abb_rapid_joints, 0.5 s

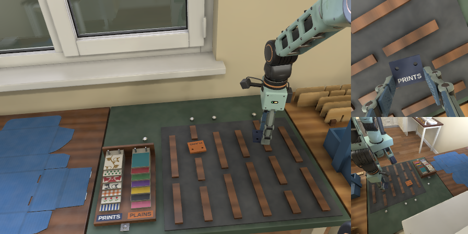R joints 33 38 13 96 -11 46 -73, 510 -212 86, 1 0 -100, 84 -55 1, 55. Torso joints 302. Camera -15 299 703, 73 -28 -62, -40 -91 -5
MoveAbsJ [33.2,37.9,12.6,96.4,-10.6,46.4,-72.6], vmax, fine, tool0;
g_MoveTo 54.8;
Set_torso [302.1];

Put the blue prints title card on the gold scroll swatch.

MoveAbsJ [16.7,36.2,8.6,96.3,-7.0,47.8,-42.7], vmax, fine, tool0;
g_MoveTo 46.0;
